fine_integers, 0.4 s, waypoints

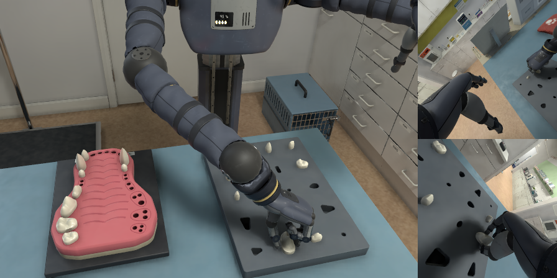R 678 53 41, 26 1 -96, -5 100 0, 13, tips 15 26 124, 15 64 125, 7 43 74, -10 40 66, -22 39 59. L 546 274 324, 0 0 -100, -100 0 0, 96, tips 15 12 123, 21 -106 124, 4 -106 125, -13 -107 122, -28 -104 102. Base. Camera 1133 -159 682, -77 8 -63, 8 100 2
67828,5298,4127,-652,28729,124,1252,1518,2630,12417,1534,6433,12542,656,4330,7354,-995,3990,6559,-2158,3905,5906,54567,27395,32439,22211,-22207,7,9600,1508,1201,12308,2108,-10565,12424,400,-10618,12530,-1252,-10691,12154,-2812,-10438,10221,0,0,0

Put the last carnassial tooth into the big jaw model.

67848,5306,5137,-658,28730,119,0,1564,3128,12317,1599,5964,12420,660,4333,6927,-978,3986,6130,-2043,3907,5543,54586,27372,32438,22213,-22209,6,9600,1508,1201,12308,2108,-10565,12424,400,-10618,12530,-1252,-10691,12154,-2812,-10438,10221,9,-1,-3
